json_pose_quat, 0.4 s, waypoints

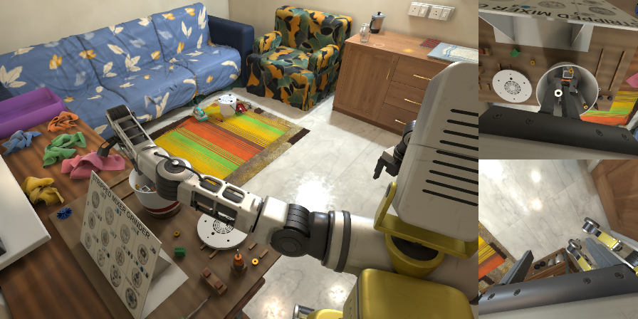R 400 -61 249, 1 0 -100, -71 -70 0, 102. L 234 754 288, 0 0 -100, 57 82 0, 14. Base. Camera -319 218 927, 71 23 -67, 28 -96 -3
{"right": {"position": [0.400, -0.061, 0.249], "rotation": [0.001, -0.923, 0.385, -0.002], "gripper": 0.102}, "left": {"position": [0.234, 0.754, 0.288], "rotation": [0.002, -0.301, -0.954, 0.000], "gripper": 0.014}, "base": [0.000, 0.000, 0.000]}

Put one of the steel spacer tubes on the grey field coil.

{"right": {"position": [0.399, -0.060, 0.249]}, "left": {"position": [0.286, 0.724, 0.207], "rotation": [0.000, -0.361, -0.933, 0.000], "gripper": 0.000}}
